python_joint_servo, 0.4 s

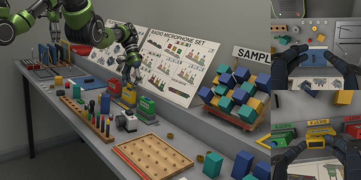R joints -31 25 64 -34 -109 -63, 539 -9 125, 0 2 -100, 2 100 2, 34, tips 0 -26 145, 12 26 147, -12 25 147. L joints 25 -13 136 -34 -98 -133, 327 401 272, 0 0 -100, 10 99 0, 32, tips 0 25 145, 12 -24 147, -12 -24 147. Torso joints 824. Base. Camera -110 -848 501, 59 73 -36, 79 -60 8
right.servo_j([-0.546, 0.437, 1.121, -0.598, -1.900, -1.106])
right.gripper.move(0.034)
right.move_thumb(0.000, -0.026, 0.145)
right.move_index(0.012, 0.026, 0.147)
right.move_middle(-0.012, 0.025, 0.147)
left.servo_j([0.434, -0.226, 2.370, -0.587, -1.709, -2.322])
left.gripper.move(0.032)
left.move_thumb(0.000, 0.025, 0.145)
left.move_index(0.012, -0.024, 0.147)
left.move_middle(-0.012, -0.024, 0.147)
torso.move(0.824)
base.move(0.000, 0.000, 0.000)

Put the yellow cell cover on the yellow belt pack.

right.servo_j([-0.562, 0.474, 1.050, -0.578, -1.874, -1.079])
right.gripper.move(0.019)
right.move_thumb(0.000, -0.014, 0.142)
right.move_index(0.012, 0.016, 0.144)
right.move_middle(-0.012, 0.016, 0.144)
left.servo_j([0.436, -0.226, 2.371, -0.585, -1.709, -2.324])
left.move_middle(-0.012, -0.023, 0.146)
